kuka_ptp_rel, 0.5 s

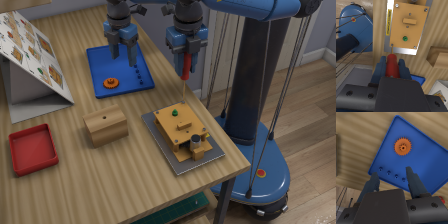R joints 40 -11 115 0 -104 -26, 300 -400 109, 0 0 -100, -24 -97 0, 60. L joints -52 24 86 0 -110 94, 384 -172 188, 0 0 -100, 67 -74 0, 27. Torso joints 841. Base. Camera 1045 14 723, -66 -23 -72, -34 94 0

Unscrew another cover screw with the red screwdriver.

L: PTP_REL {A1 -0.04, A2 -0.21, A3 0.36, A4 -0.18, A5 -0.01, A6 -62.91}
L: GRIP(0.3)
